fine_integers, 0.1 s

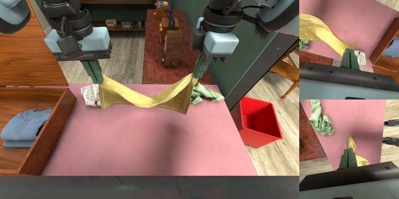R 457 -138 312, 0 1 -100, -100 -1 0, 2. L 435 142 311, 1 -1 -100, -9 100 -1, 2. Base. Head 0 52. Camera 182 0 539, 62 0 -79, 0 -100 0
45688,-13810,31188,-22275,22037,101,194,43508,14215,31069,-1358,31328,-122,200,0,0,0,-2,9079

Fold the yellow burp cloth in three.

43649,-14389,32846,-22198,22141,110,0,43298,14365,32882,-648,31405,-115,269,1,-3,0,-7,9079
